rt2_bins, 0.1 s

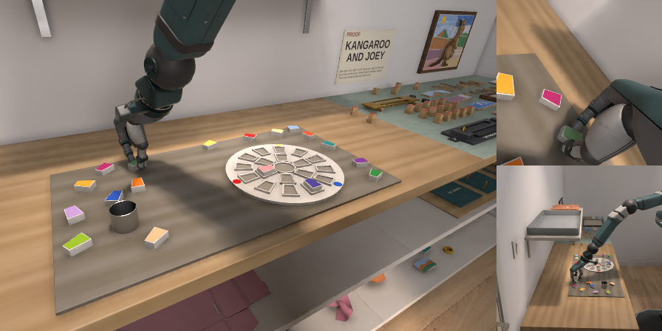R 717 261 24, 2 3 -100, 94 33 3, 8, tips 15 30 124, 16 61 125, 7 44 68. Base. Camera 134 352 318, 74 -46 -48, -51 -86 4

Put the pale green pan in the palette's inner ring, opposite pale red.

0 128 128 134 129 129 126 255 128 128 128 128 128 128 128 128 128 128 128 128
